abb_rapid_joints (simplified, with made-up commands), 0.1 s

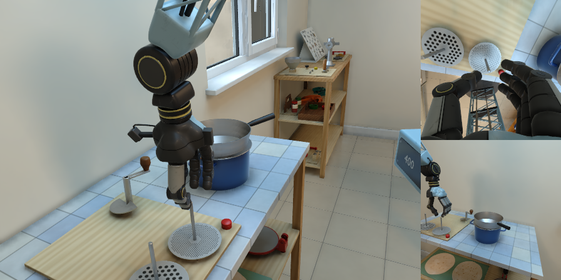R joints -31 33 -41 122 21 34 75, 594 -74 156, -2 -16 -99, -15 -98 16, 38, tips 0 -32 176, 30 29 178, 0 30 178, -30 29 178. Torso joints 589. Camera 463 507 520, 12 -91 -39, -99 -10 -7
MoveAbsJ [-30.8,32.8,-41.2,121.8,21.0,34.2,75.3], v10, fine, tool0;
g_MoveTo 38.2;
Set_thumb [0.0,-31.8,175.6];
Set_index [30.3,29.4,177.8];
Set_middle [0.0,29.7,177.9];
Set_ring [-30.3,29.1,177.7];
Set_torso [589.5];

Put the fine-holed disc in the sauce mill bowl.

MoveAbsJ [-30.4,34.0,-40.6,121.7,21.4,33.7,75.3], v50, fine, tool0;
g_MoveTo 30.3;
Set_thumb [0.0,-27.8,175.6];
Set_index [30.3,25.4,177.8];
Set_middle [0.0,24.7,177.9];
Set_ring [-30.3,25.1,177.7];
